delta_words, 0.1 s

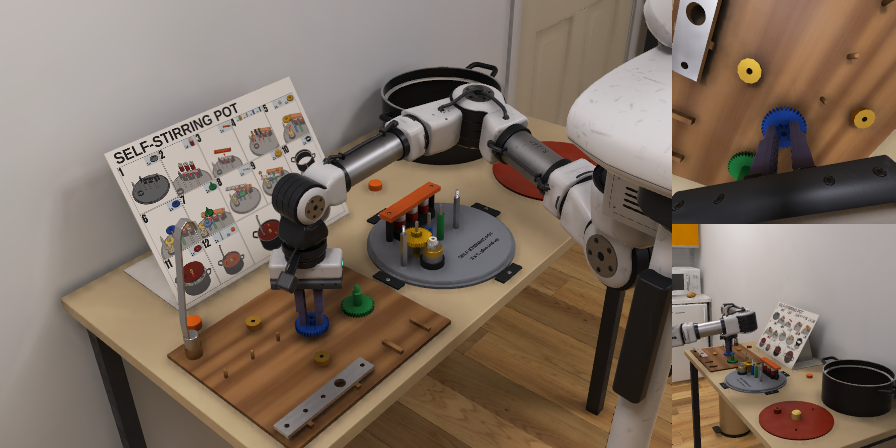R -85 796 954, 0 100 0, -100 0 5, 15. Base. Camera 835, -3 54 84, 100 6 0

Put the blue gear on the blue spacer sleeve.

R right 13 up 32 away 13 close 7 B500500500
